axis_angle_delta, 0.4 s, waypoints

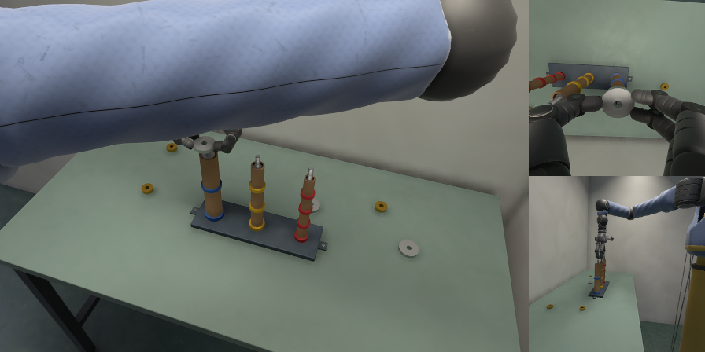R 242 -721 282, 1 2 -100, 87 49 1, 40, tips 0 -32 159, 15 30 160, -15 32 160. Base. Camera -330 -358 859, 51 -49 -71, -68 -74 2

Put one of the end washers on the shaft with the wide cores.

position: 1.4 -1.7 -0.2; rotation: -0.93 -0.36 -0.05 0.4; gripper: 2.5; thumb: 0.0 0.4 -0.1; index: 0.0 -0.3 -0.1; middle: 0.0 -0.3 -0.1
base: 0.0 0.0 0.0
